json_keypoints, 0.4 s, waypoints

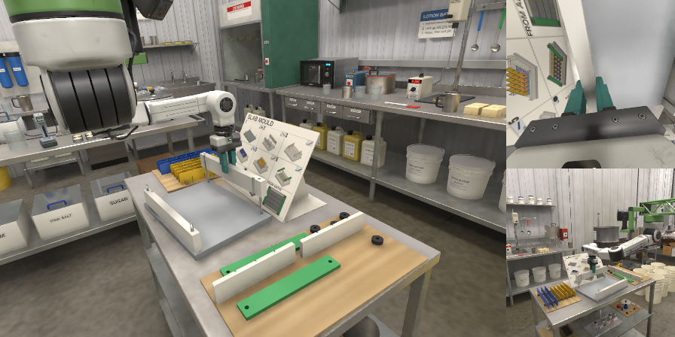R 699 320 136, 0 0 -100, -99 -11 0, 22. Base. Camera 301 -525 526, 46 79 -39, 84 -53 -7
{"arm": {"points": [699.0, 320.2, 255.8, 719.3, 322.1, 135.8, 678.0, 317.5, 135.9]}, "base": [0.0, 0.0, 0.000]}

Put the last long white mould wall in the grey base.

{"arm": {"points": [699.0, 320.3, 247.8, 708.6, 320.9, 127.8, 688.7, 318.7, 127.9]}, "base": [-0.1, 0.3, -0.001]}
